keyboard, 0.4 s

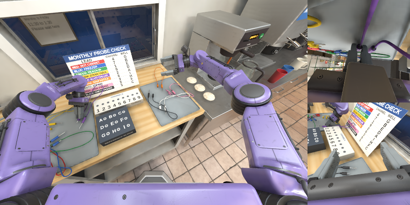R 56 367 571, -96 28 9, 0 -30 95, 94. L -470 571 342, -7 70 -71, 100 0 -9, 12. Base. Head 0 52. Camera 596, 0 78 62, 100 0 0

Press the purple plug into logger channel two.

L> d10 r53 w2 i10 e4 j1 x12
